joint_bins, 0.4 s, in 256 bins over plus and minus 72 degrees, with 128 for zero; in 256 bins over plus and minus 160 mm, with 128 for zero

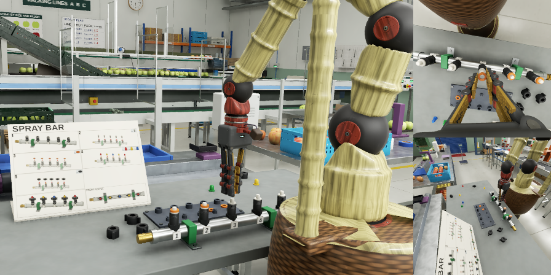R joints -20 -14 39 123 0 31 9, 347 117 989, 1 0 -100, -20 98 0, 21. Torso joints 265. Base. Camera -601 763 1337, 85 -50 -18, -50 -87 4

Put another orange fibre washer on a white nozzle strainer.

128 129 130 129 128 125 128 32 128 128 128 128
